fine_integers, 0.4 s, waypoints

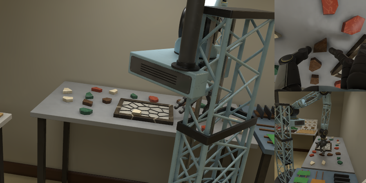R 262 -396 52, 1 3 -100, 40 92 4, 57, tips 0 -41 176, 30 124 157, 0 39 178, -30 124 157. Base. Camera -647 968 681, 68 -66 -33, -67 -74 11
26182,-39553,5204,6379,30678,567,5710,0,-4110,17583,3034,12434,15737,0,3930,17842,-3034,12435,15737,0,0,0

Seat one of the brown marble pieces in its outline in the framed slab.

26254,-39409,3572,6500,30557,440,5769,0,-4031,17586,3034,12367,15790,0,3839,17840,-3034,12367,15790,8,0,2
